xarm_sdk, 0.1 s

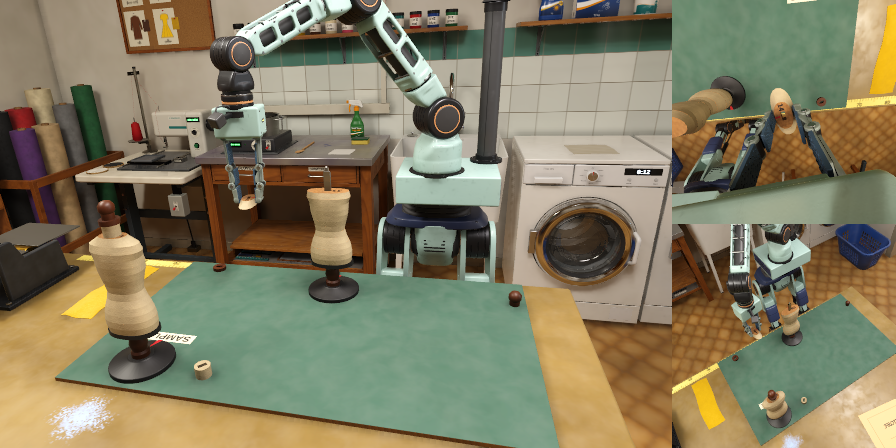R 425 -383 228, 0 -1 -100, 16 -99 1, 34. Base. Camera 1316 48 517, -90 -24 -36, -24 97 -5
arm.set_servo_cartesian([424.6, -383.0, 227.7, 179.4, 0.1, 9.3])
arm.set_gripper_position(207)
base.move(0.0, 0.0, 0.0)

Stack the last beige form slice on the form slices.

arm.set_servo_cartesian([422.2, -357.8, 252.7, 180.1, 0.1, 24.8])
arm.set_gripper_position(191)
base.move(0.0, 0.1, 0.0)
